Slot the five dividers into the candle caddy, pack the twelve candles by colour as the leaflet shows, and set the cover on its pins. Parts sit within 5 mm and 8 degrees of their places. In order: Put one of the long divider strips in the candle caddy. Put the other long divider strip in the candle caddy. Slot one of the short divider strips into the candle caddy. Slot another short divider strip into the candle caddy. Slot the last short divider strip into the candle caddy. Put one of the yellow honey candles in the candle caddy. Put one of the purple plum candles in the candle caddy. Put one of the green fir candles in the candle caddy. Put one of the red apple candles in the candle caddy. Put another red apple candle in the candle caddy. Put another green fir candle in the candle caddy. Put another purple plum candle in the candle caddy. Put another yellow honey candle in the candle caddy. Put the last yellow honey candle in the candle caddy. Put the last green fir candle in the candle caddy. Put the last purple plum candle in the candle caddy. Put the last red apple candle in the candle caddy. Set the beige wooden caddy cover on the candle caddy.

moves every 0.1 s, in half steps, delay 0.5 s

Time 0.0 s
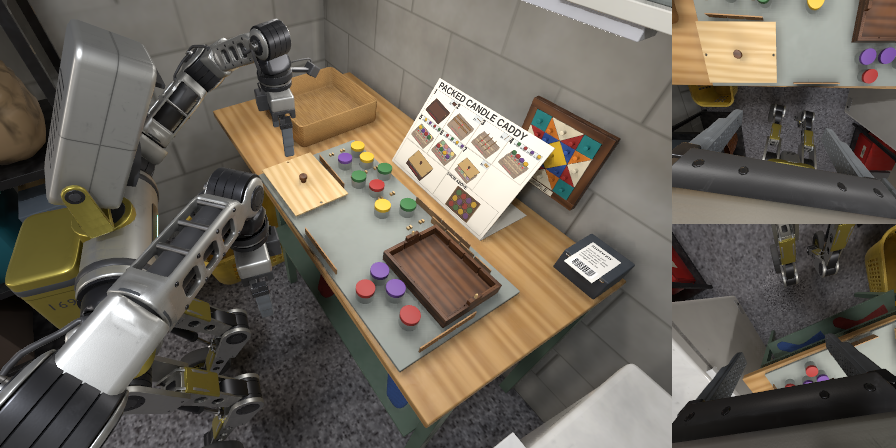C548 R464640338500600500467500595110e440583270 L466626427500600500533500405110e417604468

hold
B500500497
B500500488
B500500476
B500500464
R500500498 L501500498 B500500454
B500500444
R500500498 B500500436
B500500430
B500500425
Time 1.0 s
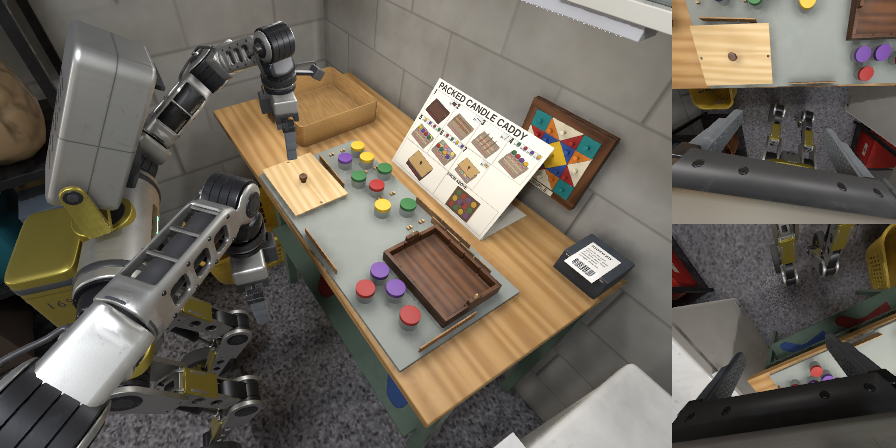C548 R463640334500600500472500596110e437583268 L469626423500600500528500404110e420604467

L500500498 B500500422
B500500421
B500500422
B500500424
B500500429
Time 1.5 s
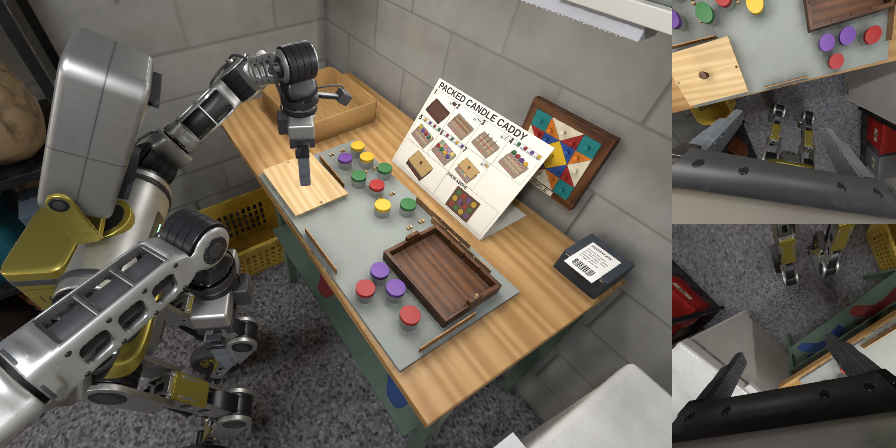C548 R455640316500600500494500600110e416583258 L481626401500600500506500400110e442604456

B500500436
L500500502 B500500444
B500500453
B500500464
L500500502 B500500476
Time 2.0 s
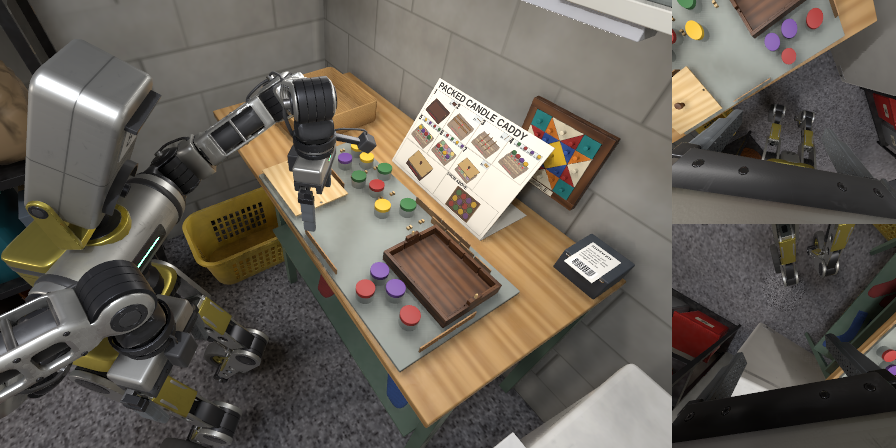C548 R439640297500600500523500597110e385583252 L488626371500600500477500403110e467604435

B500500488
R502500501 B502500500
L500500502 B508500513
B517500526
B525501538
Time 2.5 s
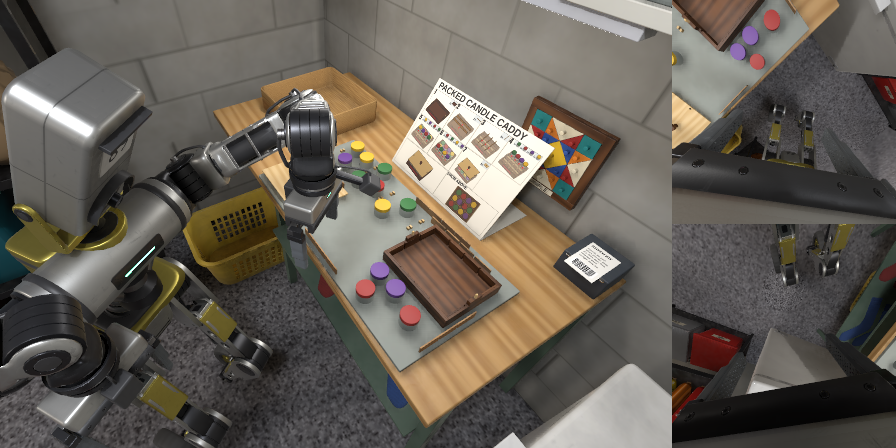C548 R427640288500600500540500592110e364583253 L489626352500600500460500408110e480604416

B533502549
R502500501 L500500502 B539502559
B544502567
L502500501 B547503573
B549504576
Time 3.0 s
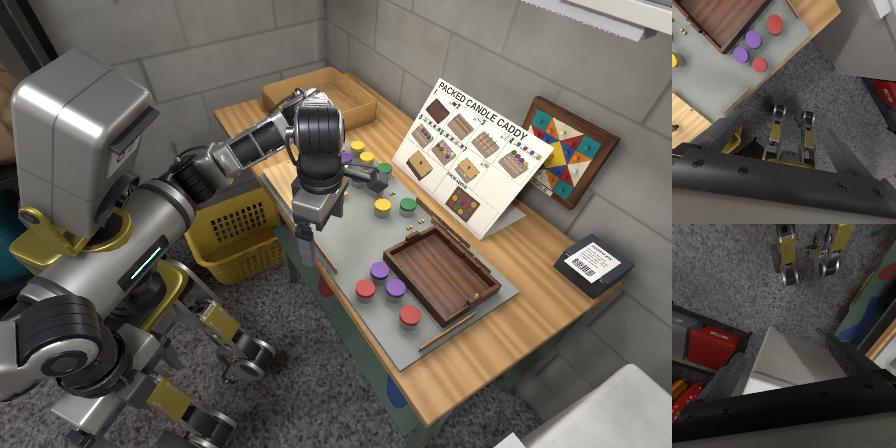C548 R434640288500600500536500593110e369583252 L493626354500600500464500407110e482604417

R500500502 B550504577
R500500502 B549503576
B547503573
L498500500 B543503568
B538503560
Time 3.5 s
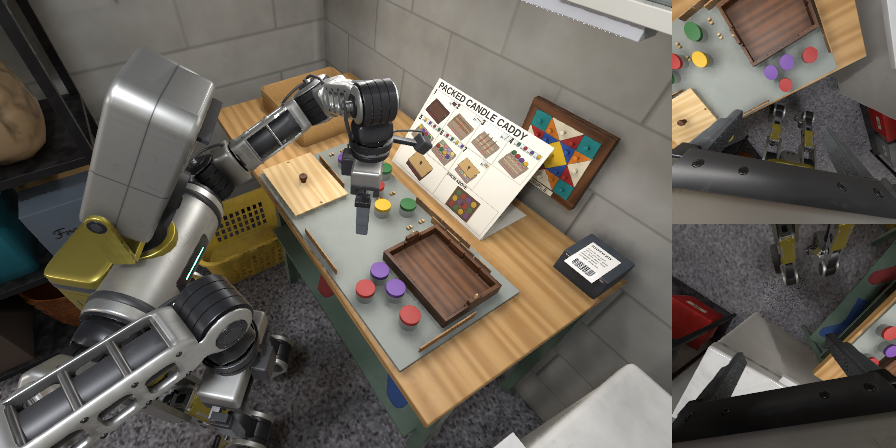C548 R471640296500600500513500599110e414583245 L513626374500600500487500401110e487604432

B532502550
B525501538
L500500498 B517500526
R497500497 B509500514
L499498496
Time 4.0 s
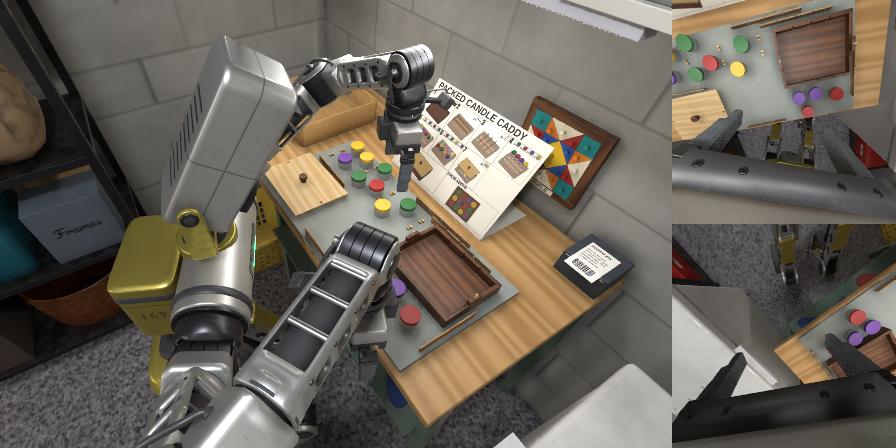C548 R509640315500600500486500599110e469583252 L528626402500600500514500401110e488604451

hold
hold
hold
R500500498500500500460 L502502501500500500460
R498504484500502500460 L508510506500494500460e494494501
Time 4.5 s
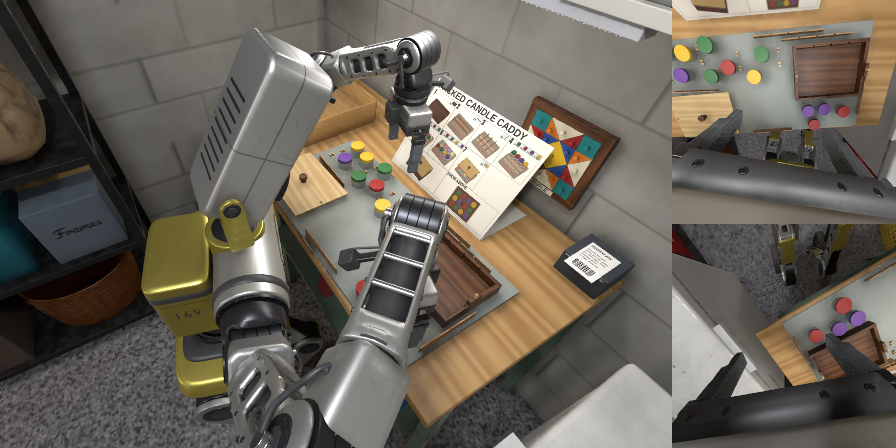C548 R523640326500600500476500597110e493583260 L532626414500600500524500403110e487604460

R498510466500506500460 L517522512500486500460e489492505
R497518437500512500500 L535542524500470500460e485488506
R494524411500516500500 L550562535500452500462e486490503
R492530393500522500500 L559574545500430500500e499504504
R492532393498526500460 L561576545500420498500e511518503
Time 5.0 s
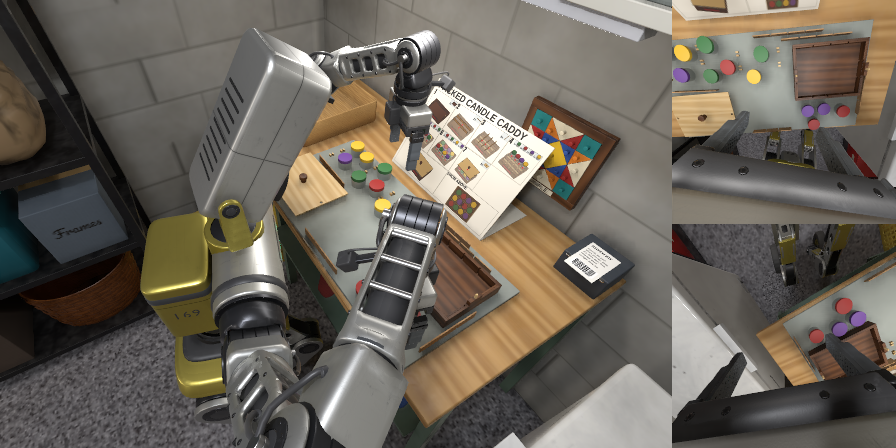C548 R522640325500600500476500597110e493583259 L532626414500600500524500403078e487604459

R494524427498518500460 L543556533500442498500
R497514464498510500465 L520528516500470500500
R498506482 L508510508500486500500
R498504484498504500500 L505510505502488500500
R498506484498504500500 L507512504502488500500
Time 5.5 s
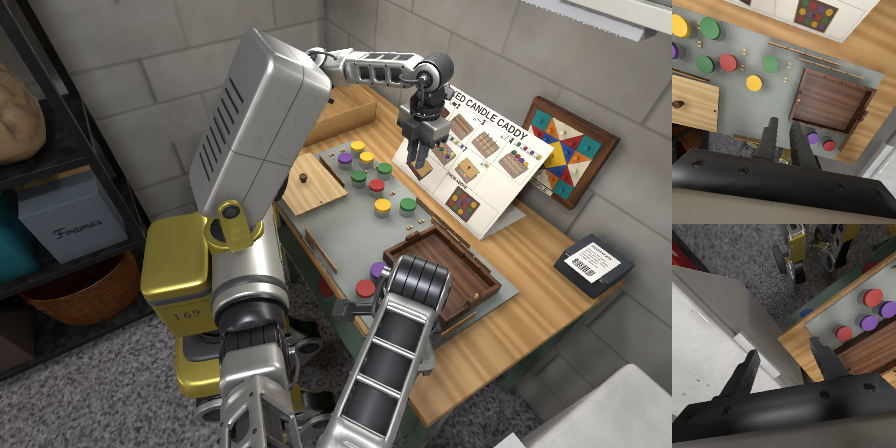C548 R520646304500600501490499600056e487599243 L544641422499600500563500422018e485602460

R499506486498506500500 L507510504500488500500
R499504486 L508510506500488498500
R499504486500504500500 L508510506500488498500
R501506485500504500500 L507510504500490500500
R500506484500504500500 L507510504500488500500
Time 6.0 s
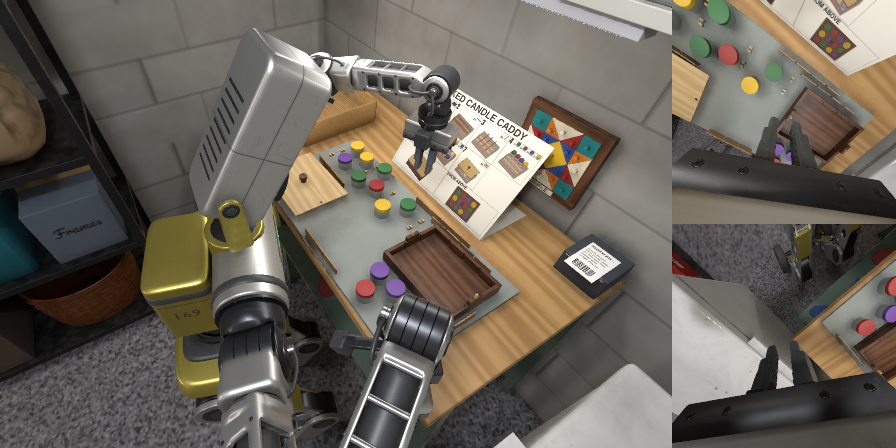C548 R520649295500600501498499600018e486614235 L549647426500600500581500441018e487605460

R498504484500504500500 L507510504500488500500
R499506486500506500500 L508510506500488500500
R499506486e497520497 L508512506500488500500
R498506484500504500500e491512498 L508512506500488500500
R499504486500504500500e489508497 L507510504500488500500
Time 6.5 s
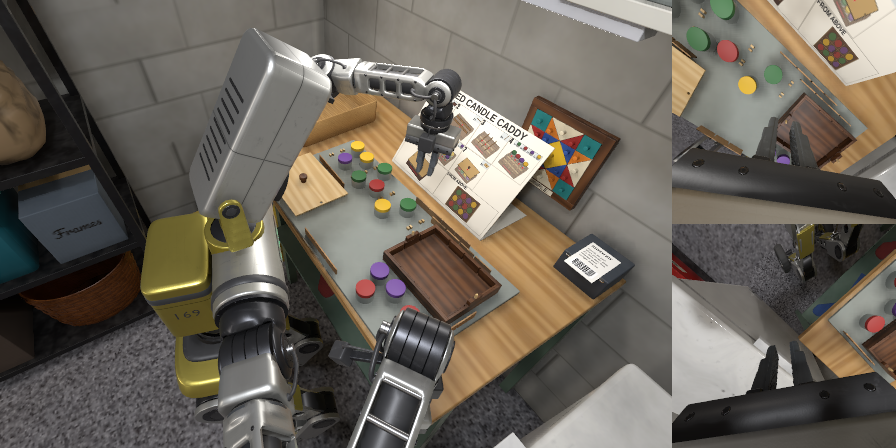C548 R520650291500600500503500600018e486622233 L551650427500600500586500450018e487606461

R500508482498506500500e469490493 L510514508500482500500
R499514469498510500500e432462492 L515524511500474500500
R497518462500514498500e412458493 L518530514500468500500
R496520460500514500500e419462499 L518534514500464500500
R499522461500512500500e435472504 L520534516500464500500
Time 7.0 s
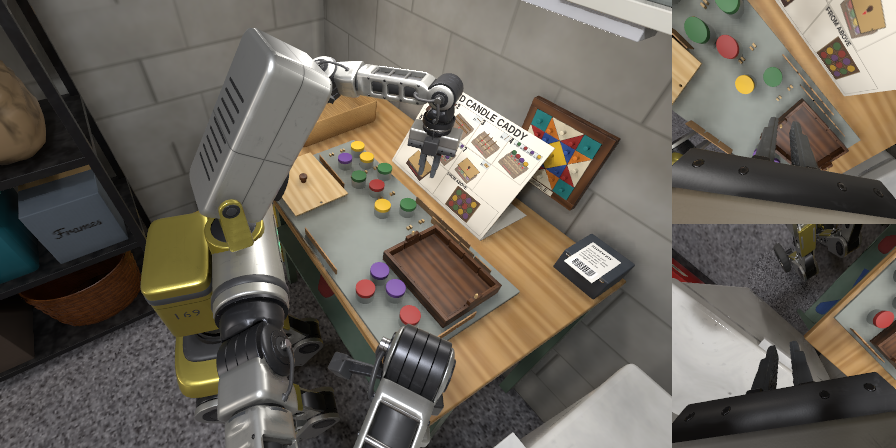C548 R519652287500600501507499600018e486629232 L553653429500600500592500460018e488607460

R500524465500514500500 L525542518500456500500
R500534475500518500500 L533570525500436500500
R504538499500522500500 L538594528500424500500
R509532545500526500500 L533602525502428500500
R512522580500528500500e599544492 L523584517501446498500
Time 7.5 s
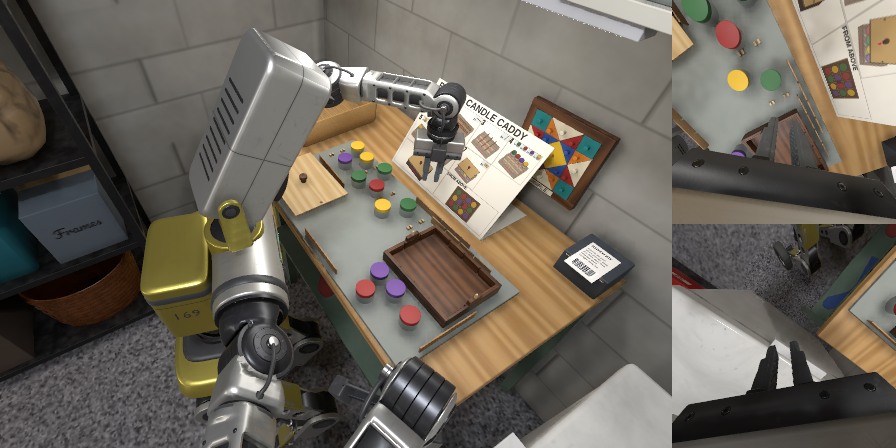C548 R519656278500600500517500599018e470622231 L557660432500600500599500486018e490610460

R511512584500528500500e625572498 L510554508500470498500
R508508574500526500500e633594514 L505528503500486498500
R508508572500524500500e640604533 L500518502500492500500
R509508586500528500500e644584559 L500512500
R511508602500532500500e639546579
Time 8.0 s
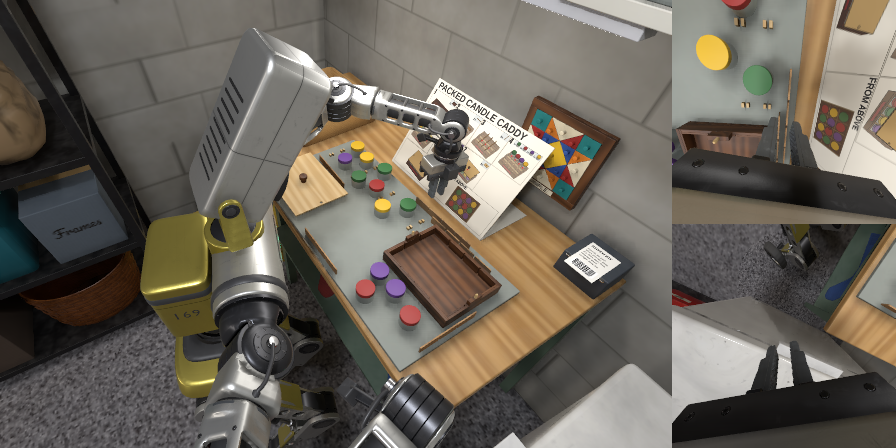C548 R520664281500600500536500593018e466620231 L565681438499600500590501543018e496618458

R511512613500534500500e623510587 L500500500
R512516616500534500500e605484589
R513522618500532500500e588464587
R511530619502530500500e571454587 Le502502500
R511534611502526500500e559470588
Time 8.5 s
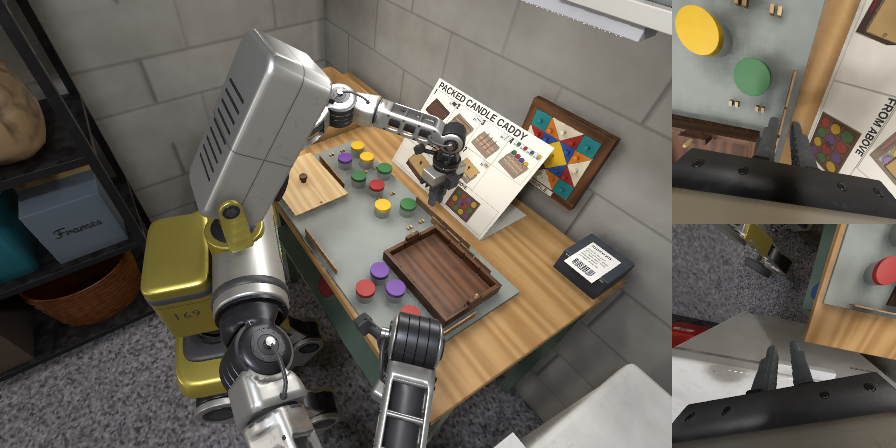C548 R522667303500600500558500582018e502642238 L566688439499600500585500553018e497622458

R511536602502522500500e550492593
R508530582504516499500
R506520556504510499500
R503510530502506501500
hold
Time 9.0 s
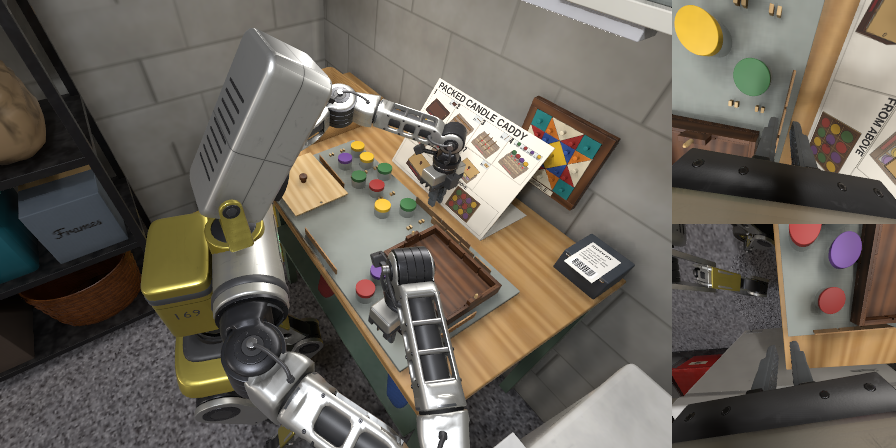C548 R525673333500600499578501562018e530638262 L566688439500600500585500553018e497622458

hold
hold
hold
L499514502
L499530502
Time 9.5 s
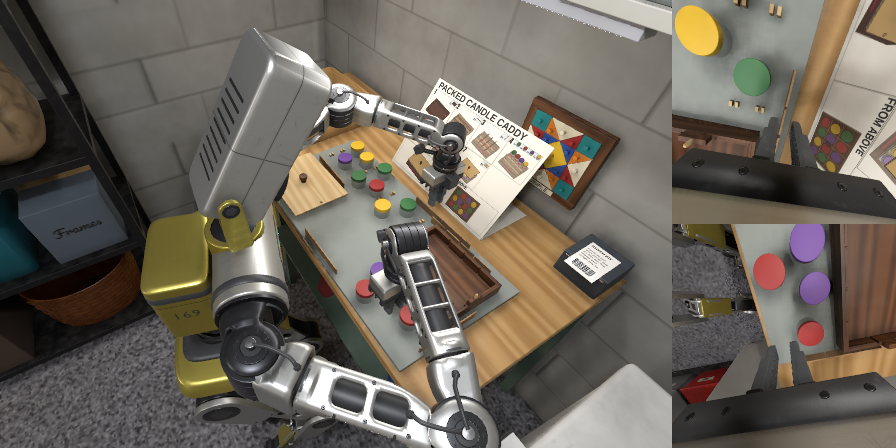C548 R527678349500600499585501553018e538637280 L566688439500600500585500553018e497622458

L499542502
L500542500
L500534500
L500524500
L500514500
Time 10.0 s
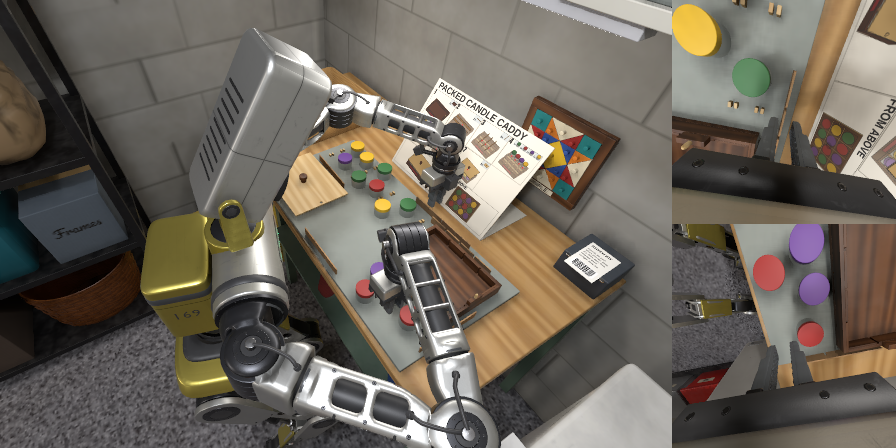C548 R527678349500600500585500553018e538638280 L566690439499600500585500553018e497623458

L500506500500500498482
hold
hold
hold
L500496500
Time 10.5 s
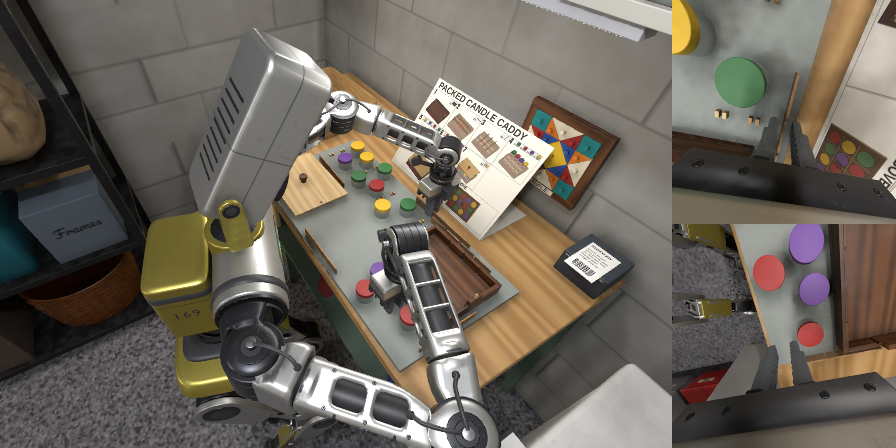C548 R527678349500600500585500553018e538638280 L566699439499600500585501553018e498627458

L500484500
L501466498
L500442494
L498428484
L495440454
L491464416
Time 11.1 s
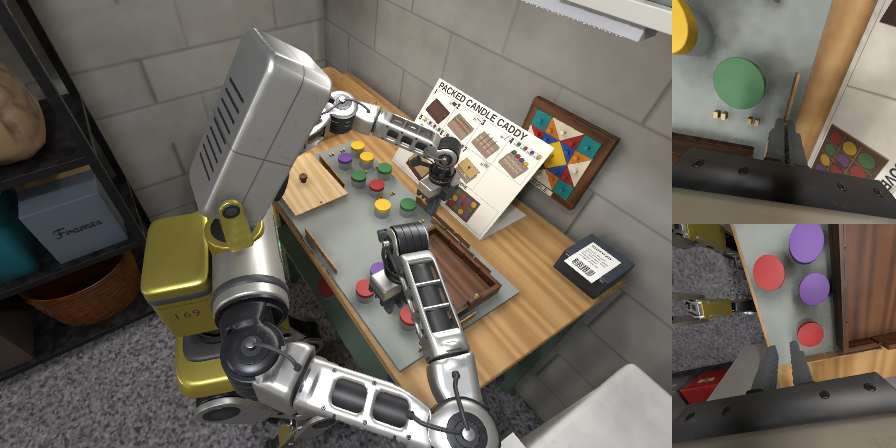C548 R527678349500600500585500553018e538638280 L566698439500600500585500553002e498628458

L490484387500498502500
L490494375e529480450
L488506377
L487512390
L491518424
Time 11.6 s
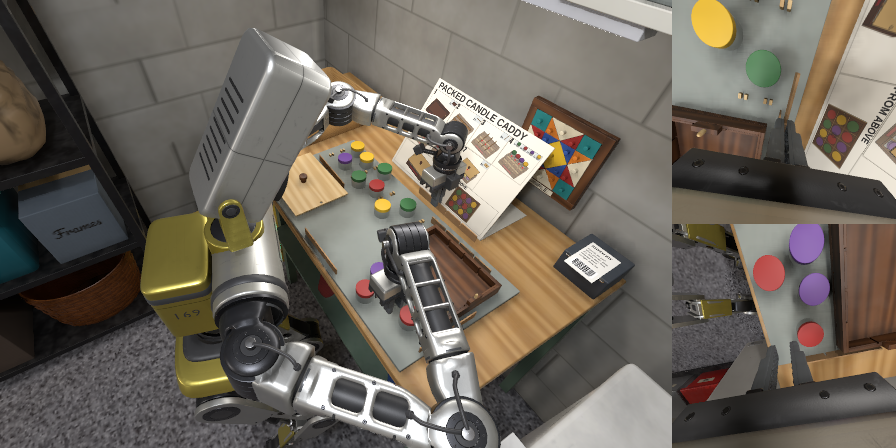C548 R527678349500600500585500553018e538638280 L565684432500600500585500553003e497621457

L496520458
L498514484
hold
hold
L504508499
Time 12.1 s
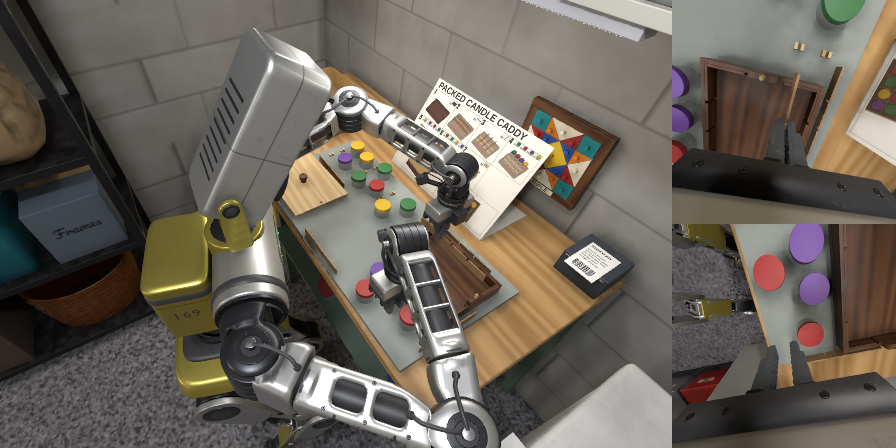C548 R527678349500600500585500553018e538638280 L562684402500600500585500553003e504618445

L506518499
L504518499
L502512501
L498506500
L495504497
L493502496
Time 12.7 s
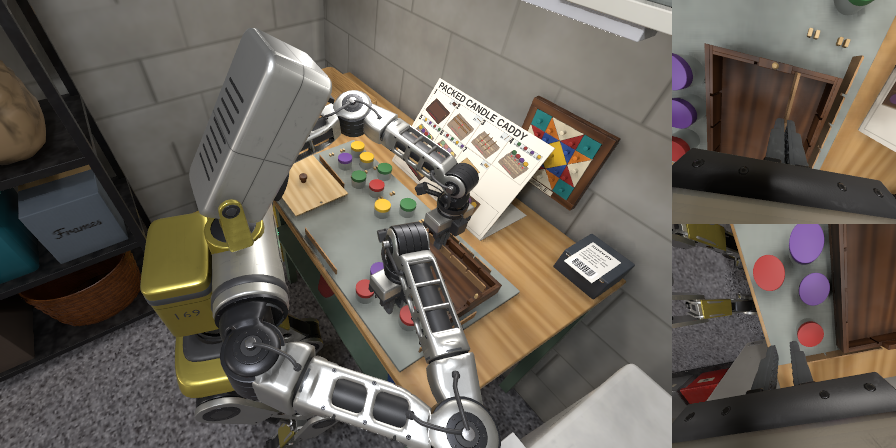C548 R527678349500600500585500553018e538638280 L562687398500600500584500554003e506619442

L493502498
L494502501500502502500
L495504505
L498504507
L501504506502496501500
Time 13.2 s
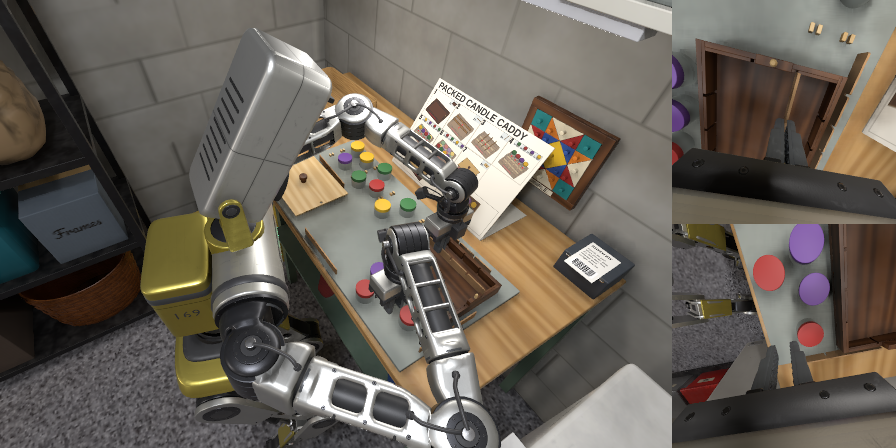C548 R527678349500600500585500553018e538638280 L562690398500600500584500554003e507620442

L503504505502494501500
L503506505502494501500
L502508501502498500500
L502508500500502498500
L500506498
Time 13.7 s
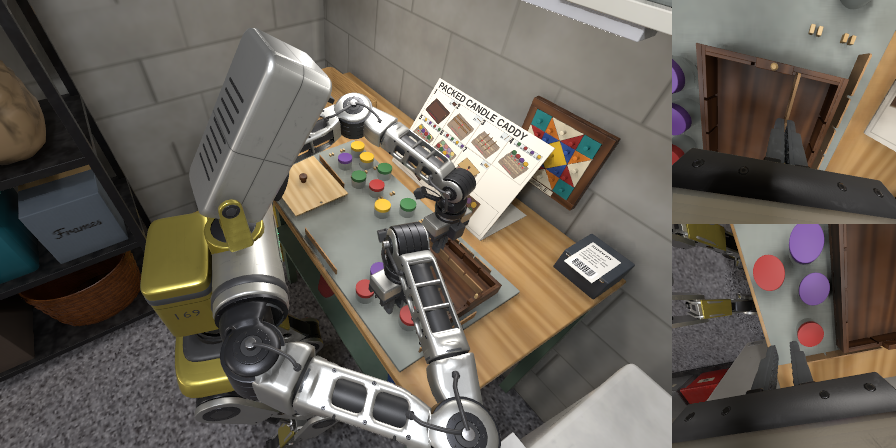C548 R527678349500600500585500553018e538638280 L561690398500600499585500552003e506621443

L500502498500502500500
hold
hold
hold
hold
